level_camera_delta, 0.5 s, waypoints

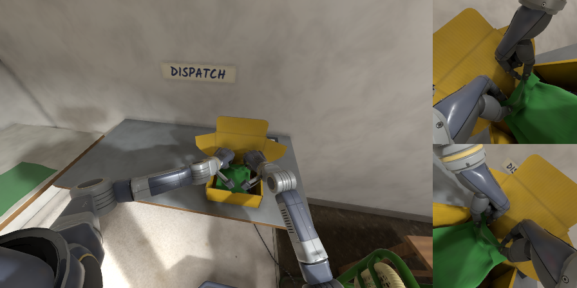R 138 550 465, -5 89 45, -34 -44 83, 0, tips 16 42 124, 16 57 125, 7 45 63, -10 43 56, -22 42 51. L 60 558 481, 19 89 42, -58 44 -69, 0, tips 16 -33 125, 17 -49 125, 7 -44 66, -10 -42 59, -21 -41 53. Base. Head 10 42. Camera 686, 0 67 74, 100 0 0

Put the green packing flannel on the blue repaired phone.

R500512499495500500500t500512496i502489496m500500500r500500500l500500500 L500509499495501502500t499489497i501507497m500500500l500500500 B500499500 E503500
